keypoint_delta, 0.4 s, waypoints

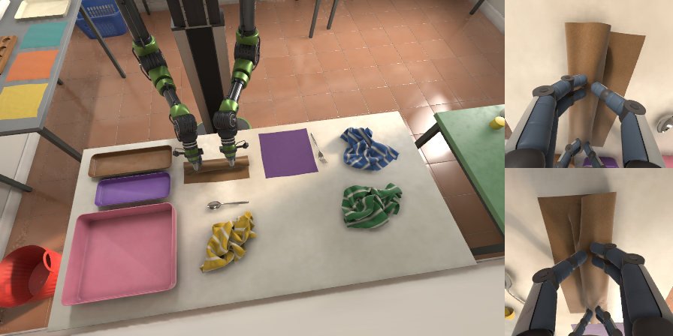R -272 1010 516, 0 100 0, -14 0 99, 5, tips 0 -12 145, 12 11 147, -12 11 146. L -112 1010 536, 0 100 0, 13 0 -99, 6, tips 0 12 145, 12 -11 146, -12 -10 146. Base. Camera 1057, -1 90 44, 100 1 0

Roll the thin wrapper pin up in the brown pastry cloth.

R502503487501501495500501504t500500500i500500500m500500500 L502503488499501504500501495t500500500i500500500m500500500 B500500500
